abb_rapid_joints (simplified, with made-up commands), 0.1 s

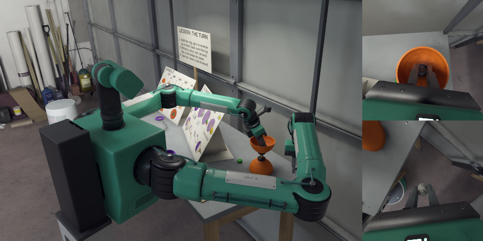R joints 82 61 -74 96 -94 100 6, 596 -406 134, -1 -1 -100, 48 -88 1, 24. L joints 95 -4 -96 68 -99 69 45, 680 -186 131, 35 -20 -92, -50 -86 0, 20. Torso joints 600. Base. Camera -428 -896 871, 60 68 -42, 73 -68 -7
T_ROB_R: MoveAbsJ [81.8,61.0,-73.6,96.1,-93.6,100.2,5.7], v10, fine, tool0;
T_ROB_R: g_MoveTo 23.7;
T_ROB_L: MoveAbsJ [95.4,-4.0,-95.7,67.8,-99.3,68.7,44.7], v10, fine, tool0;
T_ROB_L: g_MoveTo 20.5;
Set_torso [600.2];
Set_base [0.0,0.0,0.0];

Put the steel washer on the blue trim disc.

T_ROB_R: g_MoveTo 15.2;
T_ROB_L: MoveAbsJ [95.2,-4.1,-95.8,67.7,-99.4,68.5,44.8], v10, fine, tool0;
T_ROB_L: g_MoveTo 11.6;
Set_base [-0.1,-0.1,0.0];
